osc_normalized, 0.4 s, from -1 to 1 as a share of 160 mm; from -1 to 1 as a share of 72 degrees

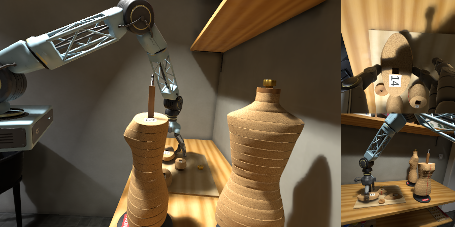R 736 172 59, -3 1 -100, 90 -43 -4, 77, tips 0 -55 176, 30 95 176, 0 45 178, -30 94 176. Camera 329 -734 449, 40 90 -17, 92 -40 7

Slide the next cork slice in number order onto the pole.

[-0.063, -0.119, 0.561, 0.002, 0.003, 0.000, 0.19, 0.000, 0.032, -0.012, 0.000, 0.000, 0.000, 0.000, -0.051, -0.025, 0.000, 0.000, 0.000]
